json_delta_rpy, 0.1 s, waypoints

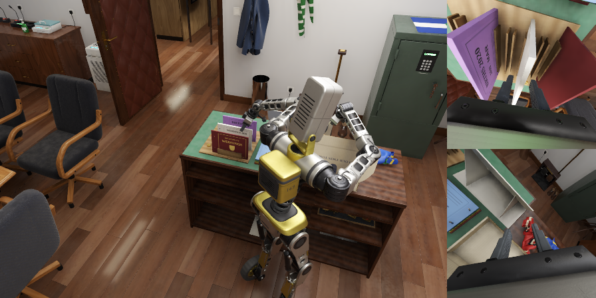R 530 212 1131, 39 51 -77, 88 4 47, 42. L 165 619 981, -27 36 -89, -79 -61 0, 34. Base. Camera -799 -767 2170, 39 67 -63, 85 -52 -2

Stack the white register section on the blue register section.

{"right": {"position": {"x": -0.1, "y": -0.4, "z": 0.0}}, "left": {"position": {"x": -5.7, "y": 8.5, "z": -19.4}, "rotation": {"roll": 0.0, "pitch": -0.2, "yaw": -0.1}}, "base": {"forward": 0.4, "left": 0.1, "turn_left": 0.0}}
